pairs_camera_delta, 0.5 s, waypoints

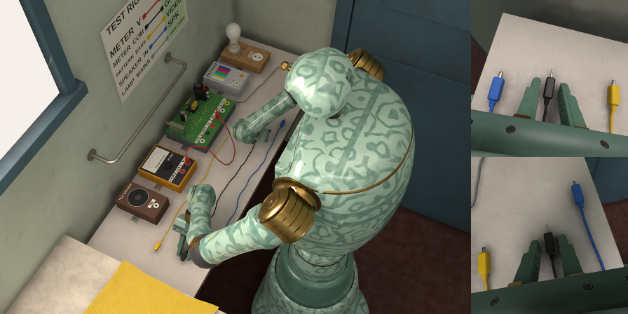R 95 -98 2085, 32 -5 95, 88 37 -28, 26. L -164 314 1814, -28 91 31, -88 -37 28, 26. Base. Camera 1684, -3 -56 -82

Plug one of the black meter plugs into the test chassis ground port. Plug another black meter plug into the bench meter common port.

R: position x=+0 y=+2 z=+3 rotation rx=-0.2 ry=-0.5 rz=+0.3 grip=-26 | L: position x=+1 y=+1 z=+2 rotation rx=+0.1 ry=+0.0 rz=+0.0 grip=-26 | base forward=+0 left=+0 turn_left=+0.0
